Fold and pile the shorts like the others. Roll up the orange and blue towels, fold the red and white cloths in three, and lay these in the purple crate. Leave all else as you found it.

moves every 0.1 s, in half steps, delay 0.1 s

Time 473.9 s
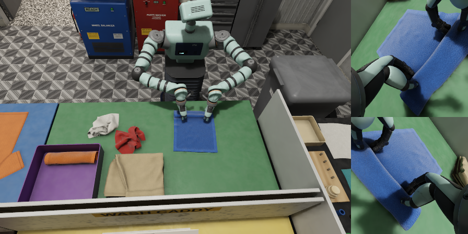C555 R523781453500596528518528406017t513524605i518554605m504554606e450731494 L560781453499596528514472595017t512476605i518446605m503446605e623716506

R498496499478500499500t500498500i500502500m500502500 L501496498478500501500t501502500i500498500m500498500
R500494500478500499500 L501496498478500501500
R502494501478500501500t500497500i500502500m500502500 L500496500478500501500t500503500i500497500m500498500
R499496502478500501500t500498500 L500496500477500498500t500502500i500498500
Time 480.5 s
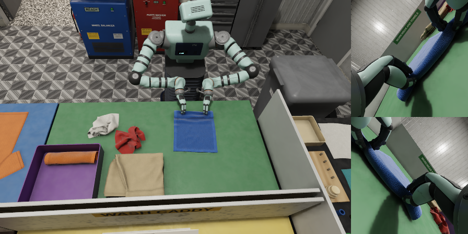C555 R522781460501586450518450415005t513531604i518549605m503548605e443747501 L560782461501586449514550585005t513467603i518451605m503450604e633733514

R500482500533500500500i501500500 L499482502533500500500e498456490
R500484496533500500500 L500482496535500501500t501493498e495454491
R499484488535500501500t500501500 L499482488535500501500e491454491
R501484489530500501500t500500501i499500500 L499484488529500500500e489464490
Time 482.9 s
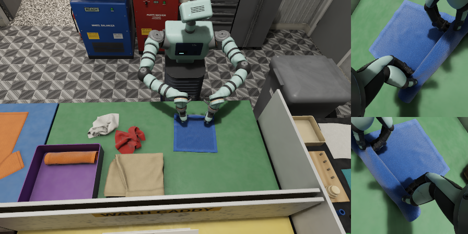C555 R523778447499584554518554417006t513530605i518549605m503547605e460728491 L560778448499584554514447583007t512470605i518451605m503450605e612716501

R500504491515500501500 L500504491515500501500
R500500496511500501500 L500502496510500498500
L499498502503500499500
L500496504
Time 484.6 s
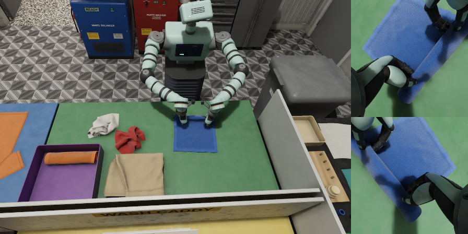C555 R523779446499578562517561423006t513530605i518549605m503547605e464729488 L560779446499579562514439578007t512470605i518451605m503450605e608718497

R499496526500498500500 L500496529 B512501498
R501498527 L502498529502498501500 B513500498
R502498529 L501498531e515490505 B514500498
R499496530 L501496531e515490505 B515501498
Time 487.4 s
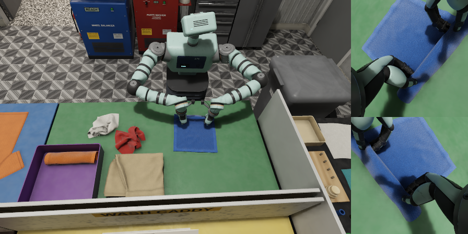C555 R523778446499578562517562423006t513530605i518549605m503547605e448728462 L560779446499578562514438577007t512470605i518451605m503450605e629711470

R501498489504498500500 L502496492
R501500487 L502496490503500499500
R501500489503500499500 L501500489504500500500
R499500488 L499502488
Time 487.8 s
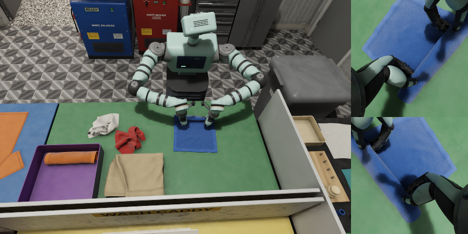C555 R523779443499577564518563425006t513530605i518549605m503547605e450728462 L560779444499577564514436576007t512470605i518451605m503450605e628711470

R500502491502500501500 L501502489502500501500
R499504493502500501500 L500502491
R499502493 L499502493
R501500494491500500500t500500499i500501500m500501500 L500500496491500500500t500499499i499500500m500499500
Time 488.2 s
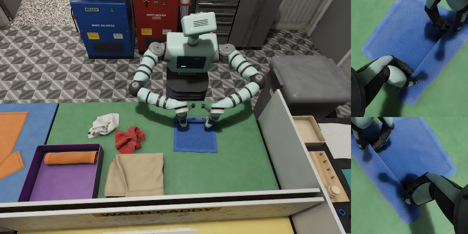C555 R523780441499575566517565426006t513530605i518549605m503547605e451729462 L560780441499575566515435575007t512470605i518451605m503450605e626712469

R500498496480500500500t500499500m500502500 L501498498480500500500t500501499i500499500
R498498499478500499500t500494500i500505500m500507500 L500498500478500499500t500505500i500494500m500495500
R500498500480500500500t500497500i500502500m500504500 L499498497480500500500t500503500i500498500m500499500
R500496500480500500500t500495500i500504500m500505500 L499498497480500500500t500505500i500495500m500496500
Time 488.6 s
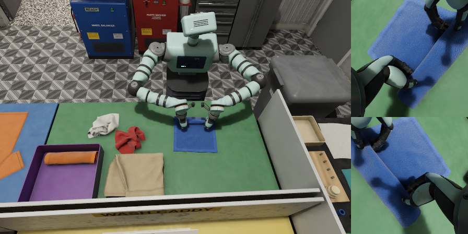C555 R523781439499583556518555418012t513527604i518552605m503552605e449729462 L560781440499583556514445582012t512473605i518448605m503448605e628712470

R500496500478500501500t500498500i500502500m500502500 L499496502478500501500t500502500i500498500m500498500
R499496502476500500500t500497500i500503500m500503500 L501494503476500500500t500503500i500497500m500497500
R500496504476500500500 L501496503476500500500
R500496504478500501500t500497500i500502500m500502500 L498496504478500501500t500503500i500498500m500498500
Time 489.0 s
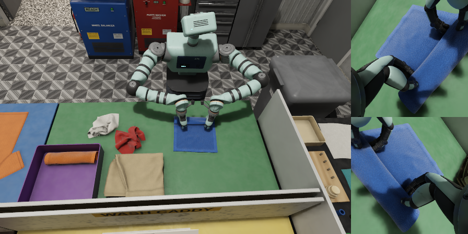C555 R523781439499591540518540410018t513524604i518555605m503555605e447729463 L560781439499591541514460591019t512476605i518445606m503445605e630711471

R499496502480500500500i500502500m500502500 L499496502480500500500i500498500m500498500
R500498500480500500500t500498500i500502500m500502500 L501498503480500500500t501502500i500498500m500498500
R499498502480500500500t500498500i500503500m500502500 L501498503480500500500t501502500i500498500m500498500
R499496502476500500500t500497500i500503500m500503500 L501498503476500500500t500503500i500497500m500497500
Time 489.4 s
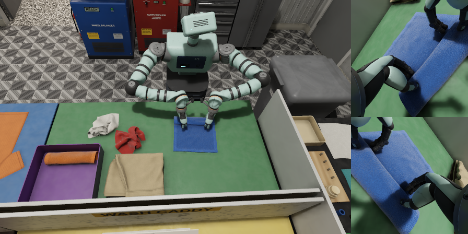C555 R523781438499597526518525405023t512522604i518557605m503557605e445730464 L560781439499597526514475596023t513478605i518443606m503443605e632711473

R499496502473500501500 L499498502474500499500
R499498502482500500500 L499496502482500500500t500502500
hold
hold
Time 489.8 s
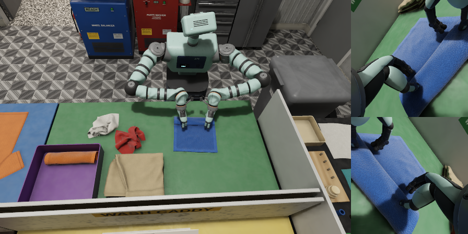C555 R523781437499599511518511402028t512519604i518560605m503560605e444731465 L560781438500599511514489598028t513481604i518440606m503440605e634713473

hold
R501496503 L498488504492500498500
L499478506485500499500
L499474506482500500500
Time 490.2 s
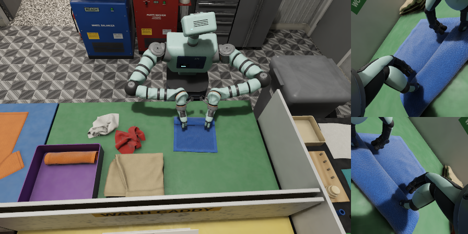C555 R523781437499599511518511402028t512519604i518560605m503560605e444731465 L560779438500600507514493599029t513481604i518440606m503440605e634712474

L498476508483500499500t500501500m500499500
L499482517487500499500
L499490526491500500500t500502500i500499500
L499494530494500499500t500501500
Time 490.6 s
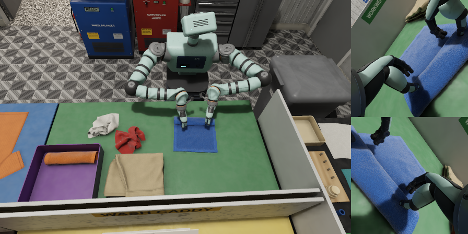C555 R523781437499599511518511402028t512519604i518560605m503560605e444731465 L560775440500600496514504599030t513482604i518440606m503439605e635711474

L501494531496500500500t500502500i500498500m500498500
L499494530496500500500
L499498530496500500500t500502500i500498500m500498500
L500506524t500503500i500497500m500497500
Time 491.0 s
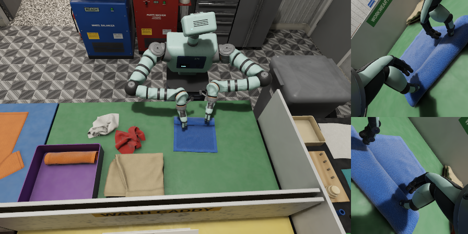C555 R523781437499599511518511402028t512519604i518560605m503560605e444731465 L560775447500600492514508599033t512484604i518438606m503437605e635712475

L499512515m500498500
L499516511t500505500i500495500m500496500e491510496
L499518511498500499500
L500514509489500499500
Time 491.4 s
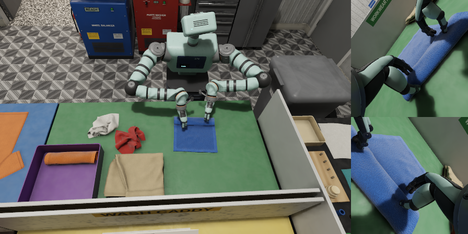C555 R523781437499599511518511402028t512519604i518560605m503560605e444731465 L560778450500600491514509599041t512488604i518434606m503434605e635714474

L501512507480500500500m500498500
L499510506476500500500
R499496502498500499500 L499510506476500500500t500501500i500499500
R498488504492500498500 L499510506476500500500
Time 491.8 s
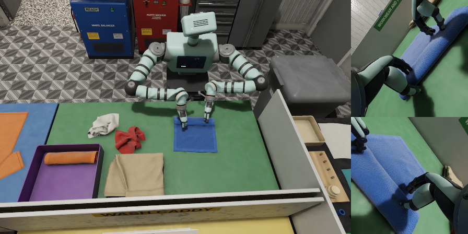C555 R523781437499599511518511402028t512519604i518560605m503560605e444731465 L560781450501597477514523596045t512489604i518432606m503432605e634720473

R499478506485500499500 L497510505478500499500e490534498
R499474506482500500500 L497504505487500500500e493518497
R501476507482500500500t500499500i500501500m500501500 Lt501501500
R499484515487500500500 L500504500
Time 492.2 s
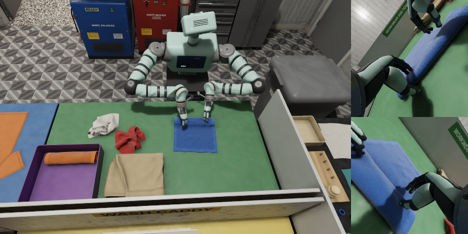C555 R523777438500600500518500402028t512519604i518560605m503560605e444730465 L560782451500594465514535593045t511488604i518431606m503431605e632726473

R500490524492500498500t500498500i500501500m500501500
R500494529496500500500i500501500 Lt503503501
R499496530496500500500t500498500i500502500m500502500
R501496531496500500500
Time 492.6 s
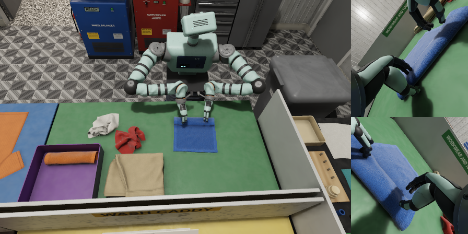C555 R523775442500600494518494402031t512518604i518561605m503561606e443730465 L560782451500594465514535593045t511489604i518431606m503431605e632726473

R500496529496500500500t500497500i500502500m500503500
R499504522t500497500i500503500m500503500 Lt504504500
R499512515
R499516511t501496500i500504500m500504500
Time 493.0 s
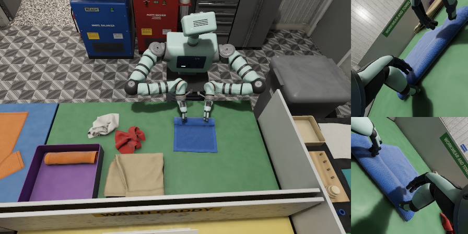C555 R523776448500600491518491402037t512515604i518564605m503565606e444731465 L560782451500594465514535593045t511489604i518431606m503431605e632726473

R499518511498500499500 L500504500
R500514509489500499500 Lt504504501
R499512506482500500500t500498500i500502500 Lt505505501
R500510504478500501500i500501500
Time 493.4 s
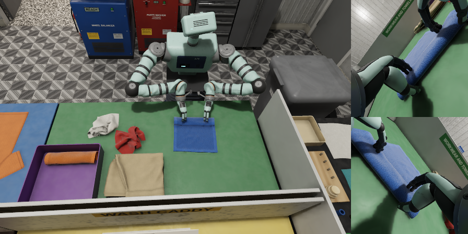C555 R523780450501599486518486403044t513511604i518567605m503568606e444734465 L560782451500594465514535593045t512489604i518431606m503431605e633726473

R500510504476500500500t500498500i500501500m500501500 Lt505505500
R499510506476500500500t500499500
R499508506478500501500t500501500i500499500m500499500 Lt503501500i500503500m501502500
R499506502482500500500t500506500i500497500m500498499 L498504499496498500500t501497500
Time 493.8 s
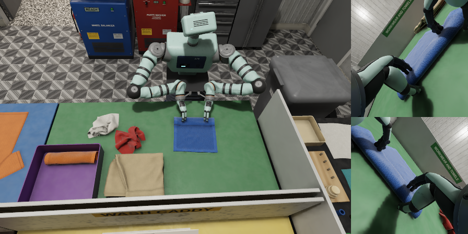C555 R522783450501595469518469407046t513510604i518568605m503569606e446741466 L560782451500594465514535593045t512489604i518431606m503431605e633726473

R501502498487500500500t500503500i500498500m500497500 L499504497491498500500t501492499i500505499m500503499
R500502496489502499500m500499500 L500504496487500499500t501489499i500506499m500504499
R498502495487500499500t500505500i500496500m500497500 L501504494487500500500t501493500
R498502495485500499500t501509499i500493499m500496499 L501502494487500500500t501493499i500506499m500504500
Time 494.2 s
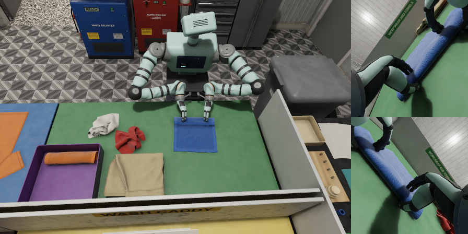C555 R523783449501591459517459410039t513514604i518566605m503566605e447745467 L560783450501591459514541590032t513481604i518437605m504435604e632728473

R500502496484500501500t501506499i500495499 L500500496485500499500t500494499i500506499m500505500
R500502496484500501500t501508499i500493499m500495499e506504501 L499500497483500499500t500495499
R501500498482500500500t500507499 L498500499480500500500t500495499i499504500m500504500
R500500500478500499500i500495500m500496500 L500500500478500501500i499504500m500504500
